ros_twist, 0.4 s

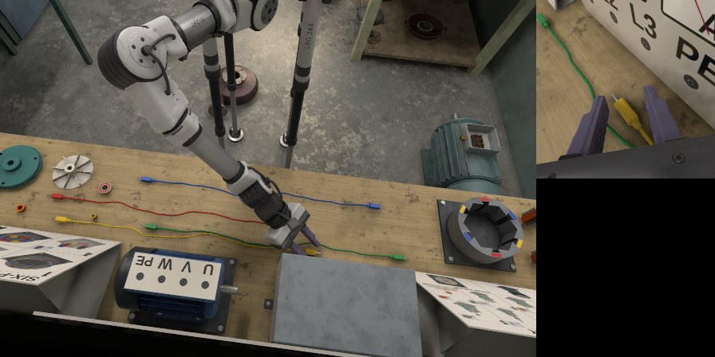R 725 221 31, 37 70 -61, 88 -47 -2, 37. Camera 966 106 854, -46 -2 -89, -12 99 4

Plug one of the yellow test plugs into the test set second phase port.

twist: {linear: {x: 0.000, y: 0.005, z: -0.045}, angular: {x: -0.01, y: -0.02, z: 0.02}}
gripper: {position: 0.037}
